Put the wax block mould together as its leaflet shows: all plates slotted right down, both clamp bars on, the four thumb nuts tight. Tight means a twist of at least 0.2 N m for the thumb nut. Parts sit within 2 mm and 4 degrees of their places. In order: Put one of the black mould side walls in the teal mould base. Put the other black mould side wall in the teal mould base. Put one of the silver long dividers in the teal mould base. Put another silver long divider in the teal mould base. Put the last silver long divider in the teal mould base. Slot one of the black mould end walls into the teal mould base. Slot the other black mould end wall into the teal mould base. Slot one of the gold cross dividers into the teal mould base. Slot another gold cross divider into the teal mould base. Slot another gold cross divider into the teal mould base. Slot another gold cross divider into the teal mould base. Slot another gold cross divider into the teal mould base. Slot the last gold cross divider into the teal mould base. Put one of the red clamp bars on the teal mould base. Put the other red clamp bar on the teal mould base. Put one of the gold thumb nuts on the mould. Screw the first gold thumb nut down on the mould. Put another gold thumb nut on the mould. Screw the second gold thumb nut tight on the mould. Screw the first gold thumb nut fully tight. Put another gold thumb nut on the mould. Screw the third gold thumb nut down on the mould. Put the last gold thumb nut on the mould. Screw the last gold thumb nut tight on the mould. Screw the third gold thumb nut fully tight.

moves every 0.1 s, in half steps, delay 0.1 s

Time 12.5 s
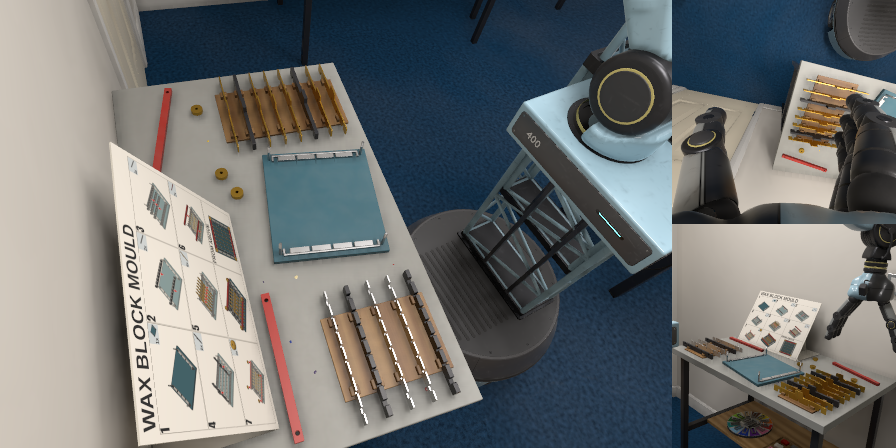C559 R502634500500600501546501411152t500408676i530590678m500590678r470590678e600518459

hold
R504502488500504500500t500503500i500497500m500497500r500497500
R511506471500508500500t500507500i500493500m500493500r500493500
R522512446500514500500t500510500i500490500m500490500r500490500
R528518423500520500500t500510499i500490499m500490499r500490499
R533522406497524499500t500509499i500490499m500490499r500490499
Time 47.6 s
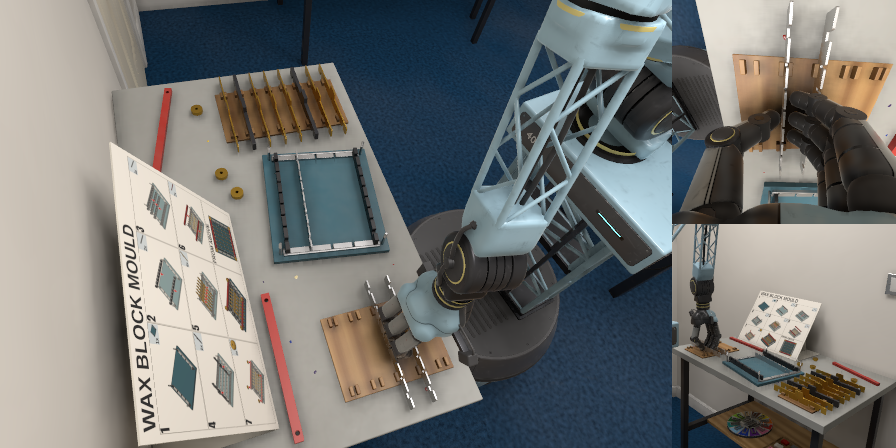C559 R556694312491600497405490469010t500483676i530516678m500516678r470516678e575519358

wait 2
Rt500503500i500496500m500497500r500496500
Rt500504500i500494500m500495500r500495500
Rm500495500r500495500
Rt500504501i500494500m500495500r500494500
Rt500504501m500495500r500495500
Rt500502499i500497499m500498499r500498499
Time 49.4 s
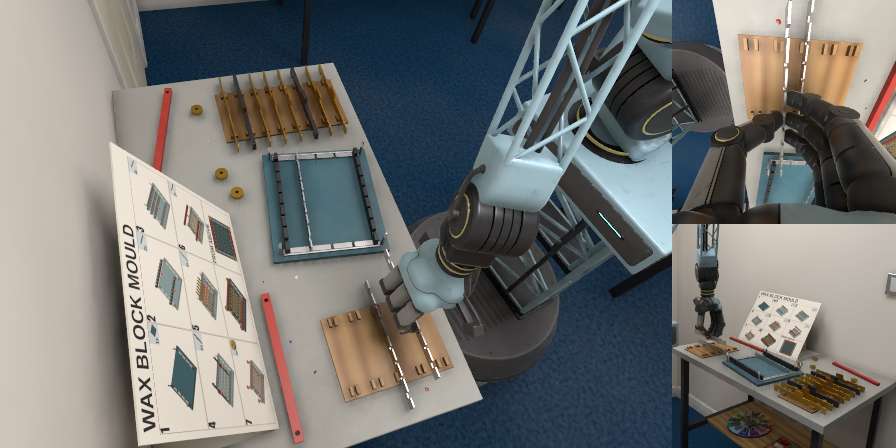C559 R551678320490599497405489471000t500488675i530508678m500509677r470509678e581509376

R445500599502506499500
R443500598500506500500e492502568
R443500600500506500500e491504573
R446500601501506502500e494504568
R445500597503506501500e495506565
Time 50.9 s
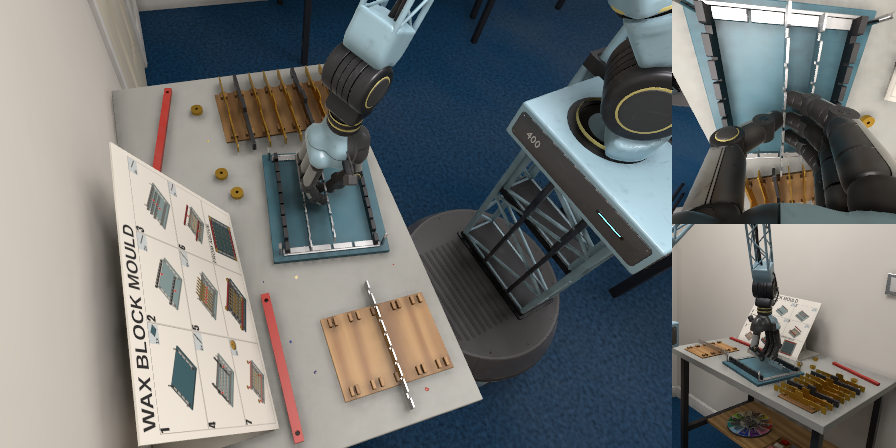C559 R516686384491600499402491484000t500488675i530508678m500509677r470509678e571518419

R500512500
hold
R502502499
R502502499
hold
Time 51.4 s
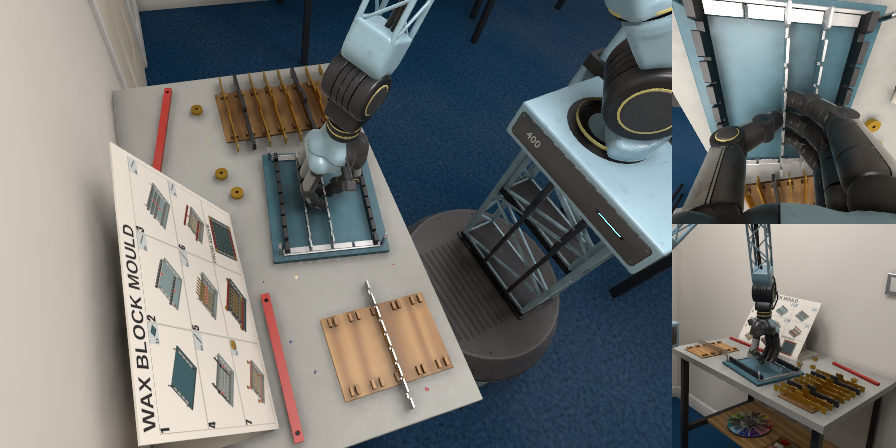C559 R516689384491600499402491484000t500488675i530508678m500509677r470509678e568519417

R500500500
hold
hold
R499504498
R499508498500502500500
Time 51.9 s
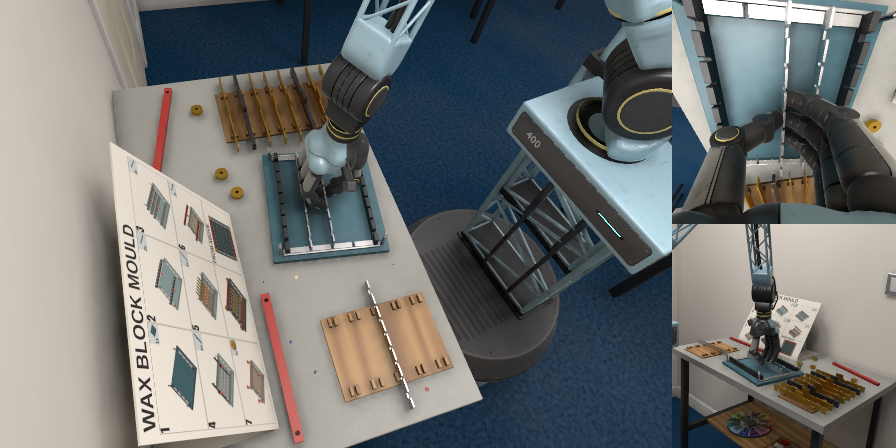C559 R516690384491600499402491484000t500488675i530508678m500509677r470509678e568519416

R501510497
R501508497
R500508500
R500506500
R500504500
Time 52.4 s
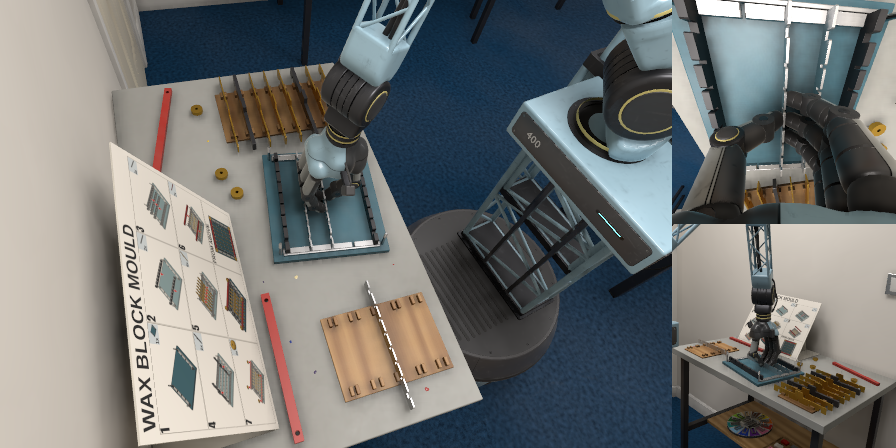C559 R516692384491600499402491484000t500488675i530508678m500509677r470509678e566520415

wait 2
Rt500510496i500494498m500495498r500494498
Rt500501500i500499500m500499500r500499500
Rt500499500i500501500m500501500r500501500
R500502500
Rt500499499i500501499m500501499r500501499
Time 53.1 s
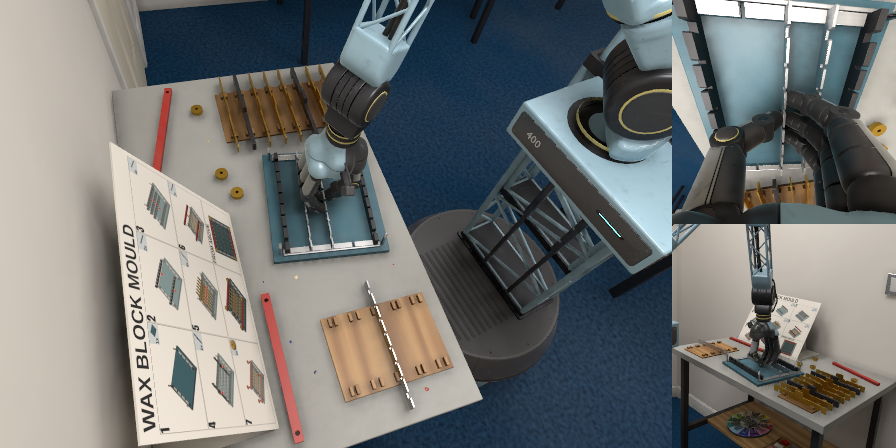C559 R516692384491600499402491484000t500487675i530510678m500510678r470510678e566520415

Rt500499500
Rt500495500i500504500m500504500r500504500
Ri500504500m500504500r500504500
Rt500494500i500503500m500503500r500503500
Rt500495501i500501500m500501500r500501500
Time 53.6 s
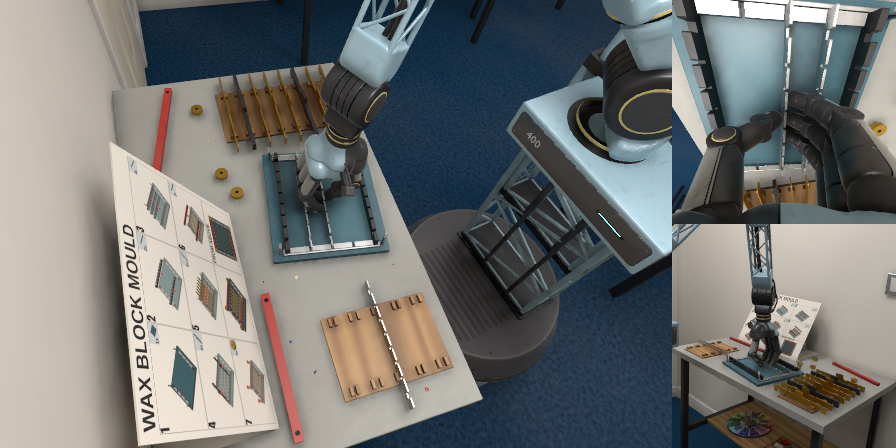C559 R516692384491600499402491484005t500485674i530513678m500514677r470514678e566521415

hold
hold
R500482500t500495502i500502500m500502501r500501500
R501462497t500499501i500500499m500500501r500499500
R506442487t500504499i500498499m500499499r500498499e544470519
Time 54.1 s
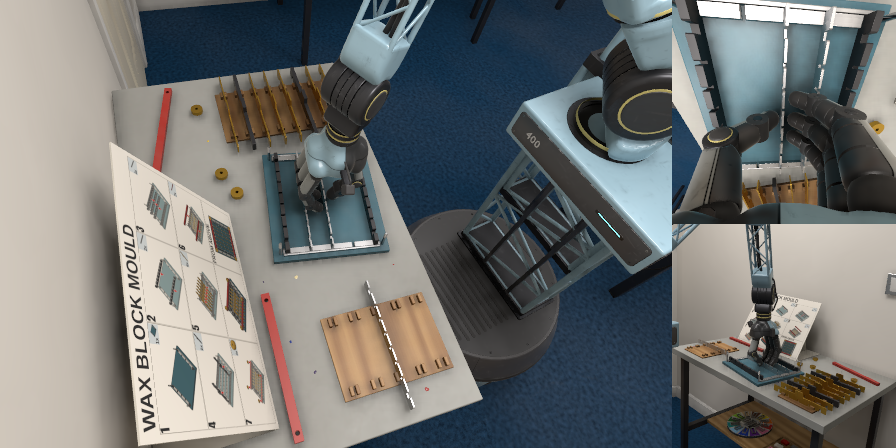C559 R516690384491600499402491484012t500480675i530515678m500515678r470515678e567520415

R513436470t500507498i500497499m500497499r500497499e548466509
R524454441500496500500t500500501i500502501m500501500r500502500e533472480
R535480412500494500500t500499501i500502501m500501501r500501501
R541498397500494500500t500497502i500503501m500502501r500503501
R541500397500494500500
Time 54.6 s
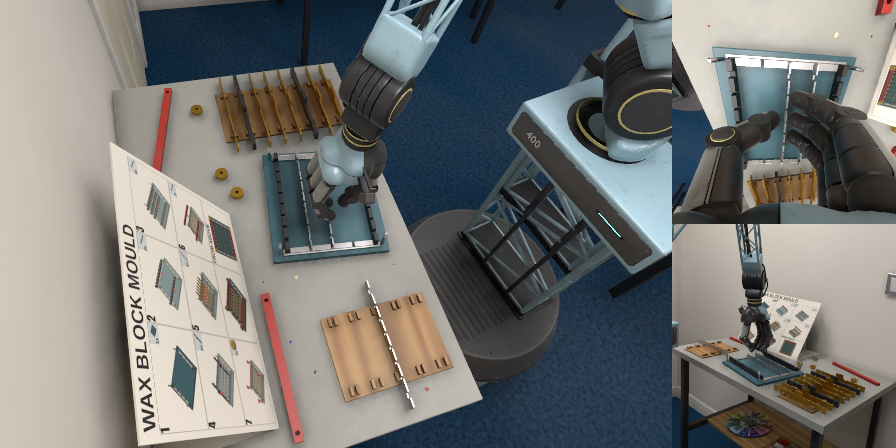C559 R522679369490600499402490482009t500483675i530515678m500515678r470515678e576512411

R543500398499492498500r500501500
R543500397497492499500e494500445
R543500397498494501500e493502443
R541500397500494500500e496504440
R541500397499494498500e498506437
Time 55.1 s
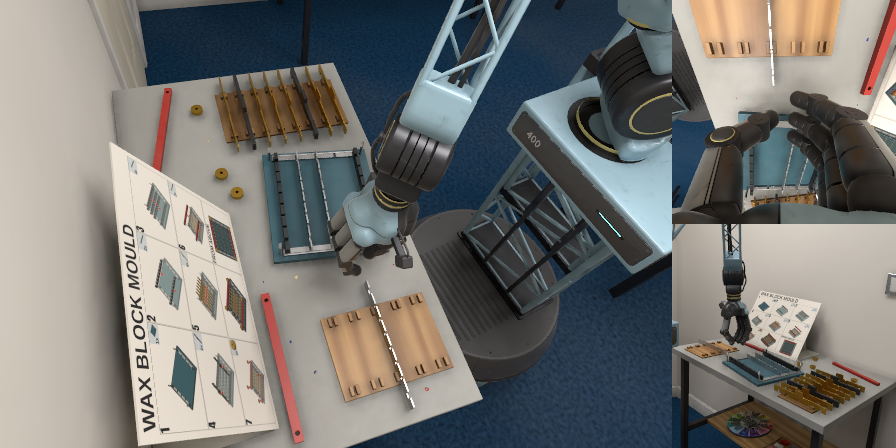C559 R533679341490599498403490476011t500482676i530516678m500516678r470516678e575511393

R541500397497494499500e498506439
R542500401498494501500e496508440
R540502406500492500500
R529512424
R520524449498496501500
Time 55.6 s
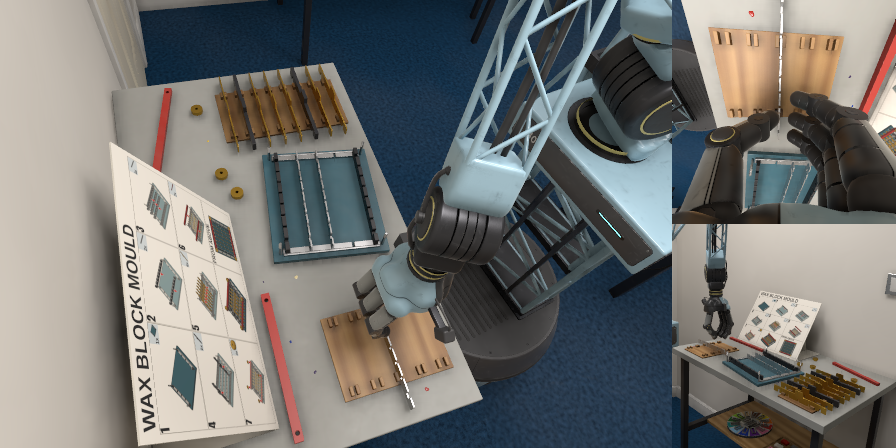C559 R544679314491600497405490470011t500482676i530516678m500516678r470516678e574513377

R511528475498498501500
R505522490
R502516499
R500512500
hold
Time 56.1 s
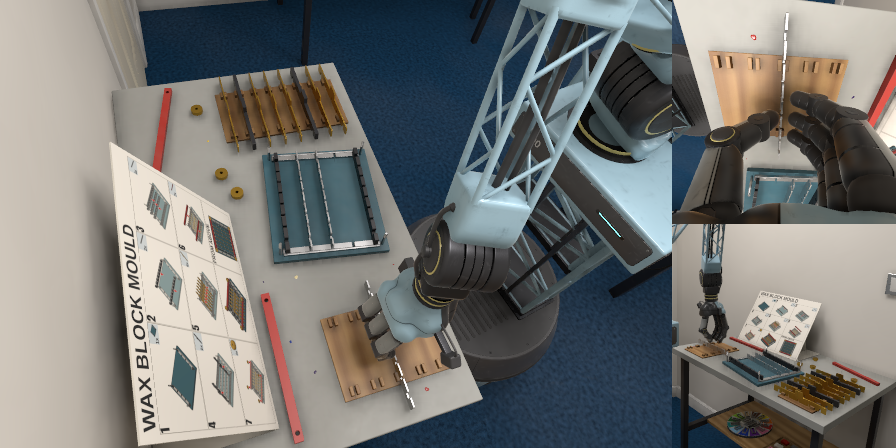C559 R546685309491600497405490469011t500482676i530516678m500516678r470516678e572517368

R498504501
hold
hold
hold
R502512499
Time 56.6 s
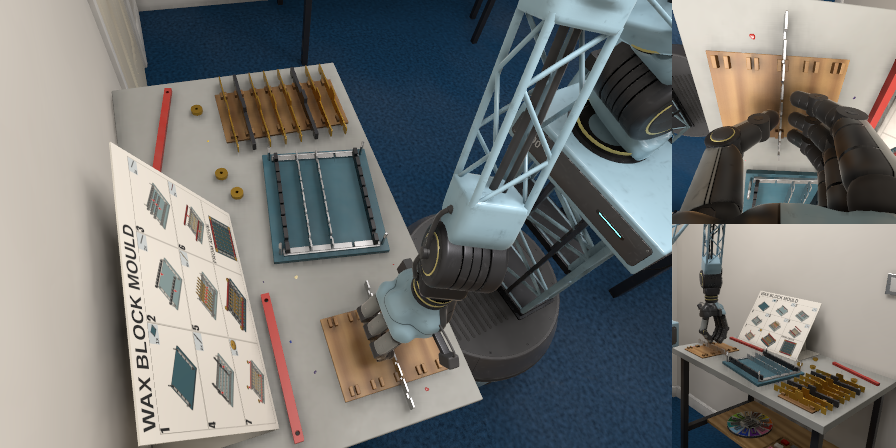C559 R546686309491599497405490469011t500482676i530516678m500516678r470516678e571518367

R502526499
R502532499
R502528499
R500520500e490514489
R500512500e492510494
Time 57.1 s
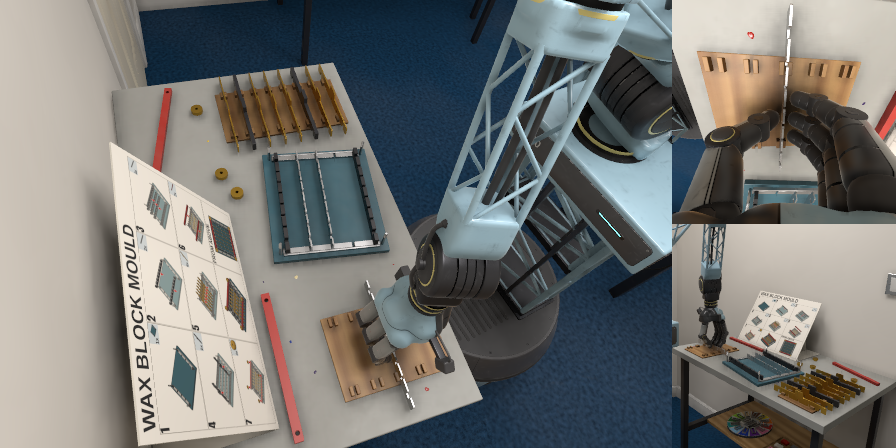C559 R546693309491600497405490469011t500482676i530516678m500516678r470516678e569521362

R501506502
R502504499
hold
R500502500
hold
Rt500499500
Rt500501500i500499500m500498500r500499500
Rt500505500i500496500m500495500r500495500
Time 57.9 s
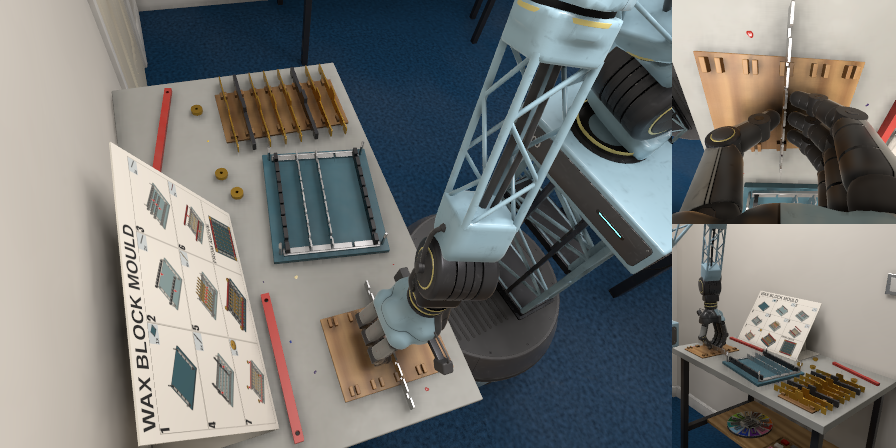C559 R546694309491600497405490469010t500482676i530516678m500516678r470516678e568522361

hold
Ri500495500m500495500r500495500
Rt500505500i500495500m500495500r500495500
Rt500502500i500495500m500499500r500495500
Rt500501500i500500499m500499500r500499500
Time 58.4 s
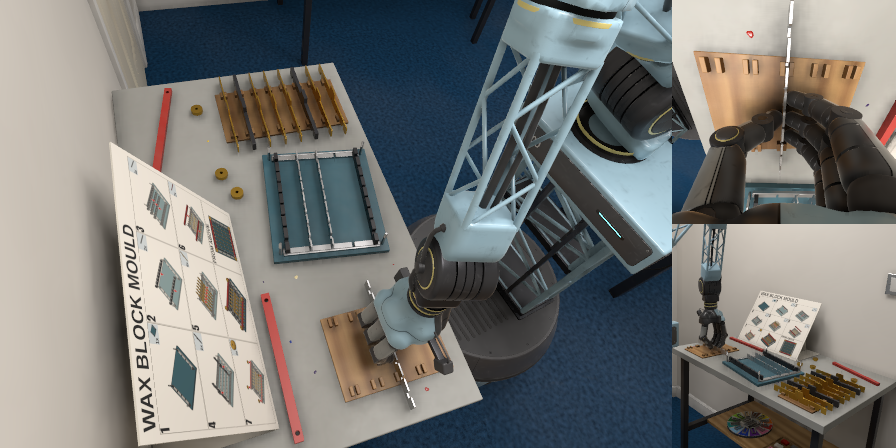C559 R546694309491600497405490469000t500487676i530511678m500510679r470510678e568522361

Rt500509496i500497498m500495498r500496498
R500498500t500517492i500492496m500490496r500492496
R500482500t500522488i500489495m500487494r500489494
R500462500r500489495
R499438503i500488495r500489495
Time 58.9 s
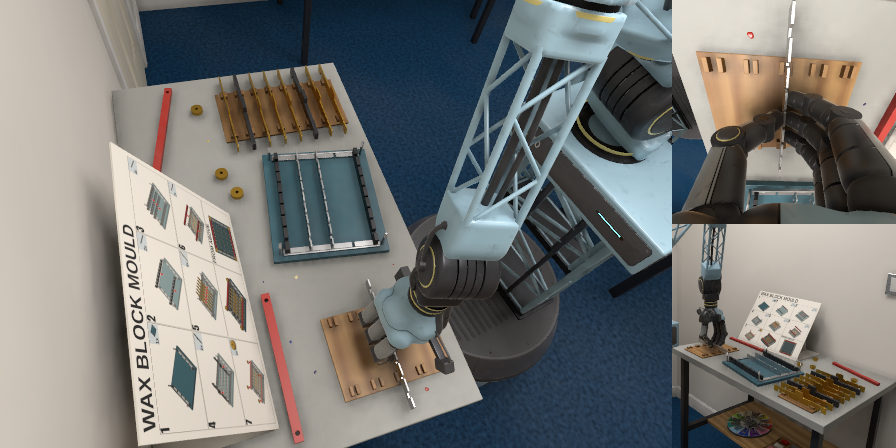C559 R546691309491599497405490469000t500489675i530510677m500509678r470509678e569521362

R495426510t500520490
R489442542500502500500
R480468577499504498500e516476571
R475488600501506497500e508484573
R471496607502506499500e508486567
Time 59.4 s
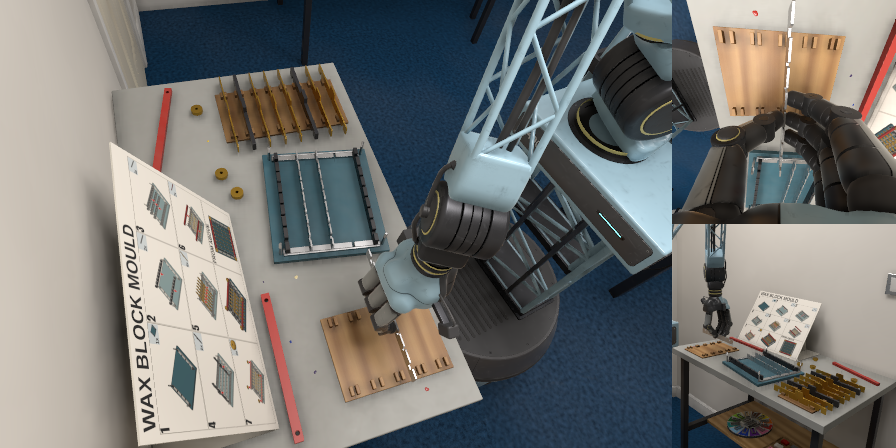C559 R543678320490599497405490471000t500489675i530510677m500509678r470509677e576512377

R474500608500506500500
R473500607500506500500
R474500608502506499500
R473500607502506499500
R471500607500506500500e507498570
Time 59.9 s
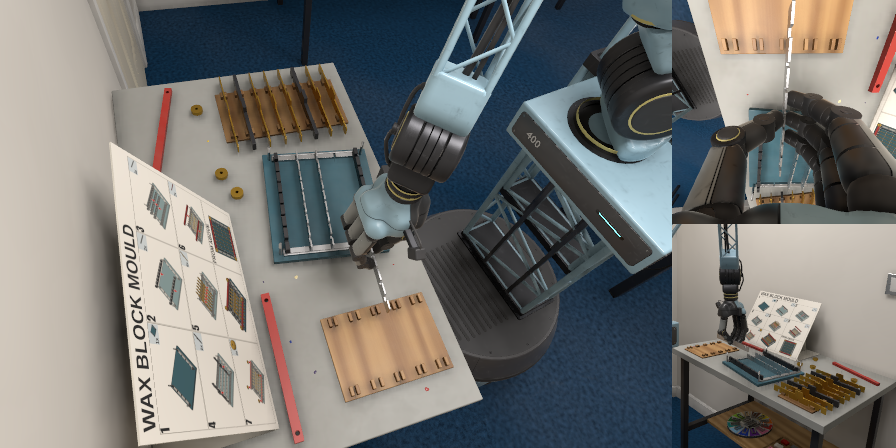C559 R536678349490600498403490476000t500489675i530510677m500509678r470509677e579509394

R472500609500506500500e508500571
R472500609502506499500e510500566
R474500602502506499500e510502560
R477506588500506500500e504506549
R482516570501506502500e495510534
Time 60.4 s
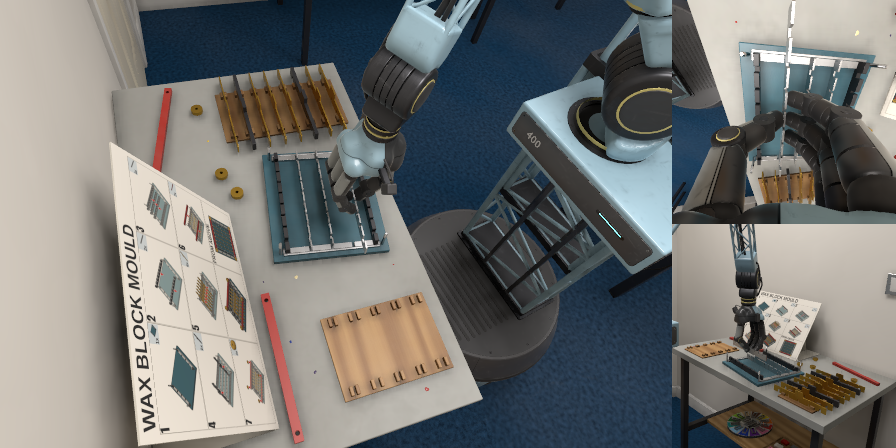C559 R529678378491600498402491482000t500489675i530510677m500509678r470509677e582509413

R490532539e476518510
R495542516e464522489
R499540504e465518478
R500528500e474514479
R502516499e486508484
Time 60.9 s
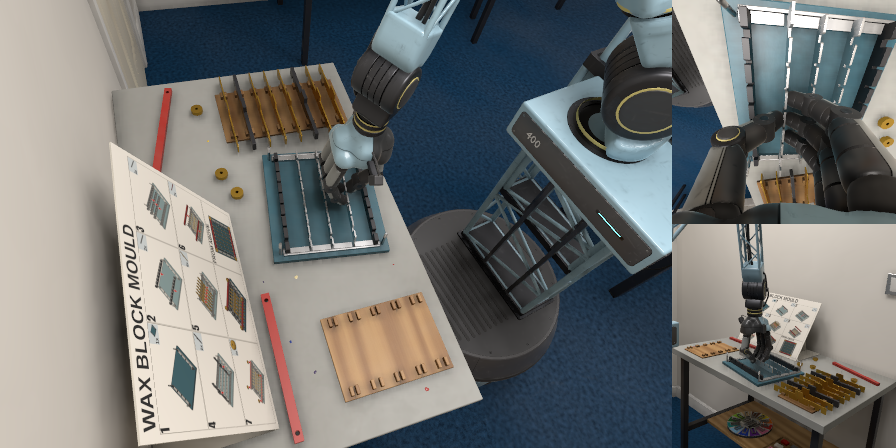C559 R527687386490600498402490483000t500489675i530510677m500509678r470509677e576514416

R499510498e492504488
R500506500e495502491
Re496502495
hold
R500500500
